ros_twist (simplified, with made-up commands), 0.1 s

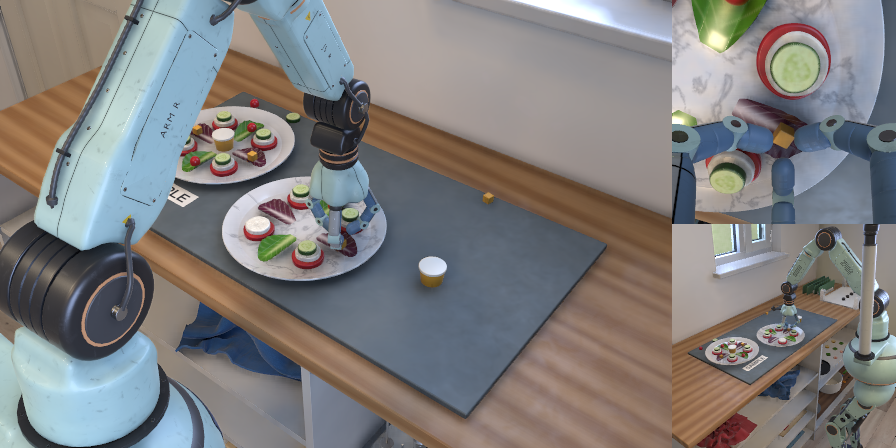R 456 46 42, 1 0 -100, 2 -100 0, 20, tips 0 -18 132, 16 8 133, -16 9 133. Base. Camera -267 -574 829, 59 51 -63, 65 -76 -2

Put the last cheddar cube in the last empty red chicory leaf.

twist: {linear: {x: 0.159, y: -0.063, z: 0.072}, angular: {x: 0.00, y: -0.07, z: 0.50}}
gripper: {position: 0.022}
thumb: {thumb_x: 0.000, thumb_y: 0.000, thumb_z: 0.000}
index: {index_x: 0.000, index_y: 0.000, index_z: 0.000}
middle: {middle_x: 0.000, middle_y: 0.000, middle_z: 0.000}
cmd_vel: {linear: {x: 0.000, y: 0.000}, angular: {z: 0.00}}
